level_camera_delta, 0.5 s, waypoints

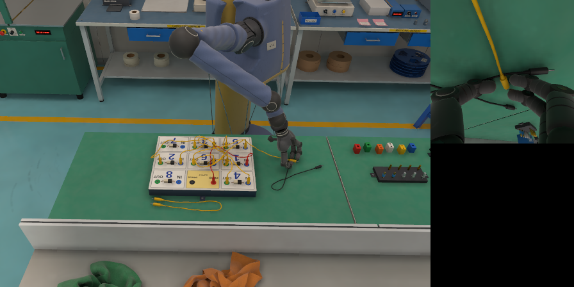R 392 1185 1143, 41 91 -10, 52 -14 84, 22, tips 0 -23 158, 15 22 160, -15 21 160. Base. Camera 1194, 1 68 73, 100 -2 0

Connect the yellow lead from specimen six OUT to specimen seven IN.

R500500500500500500487t500506500i500493500m500492500 B500500500
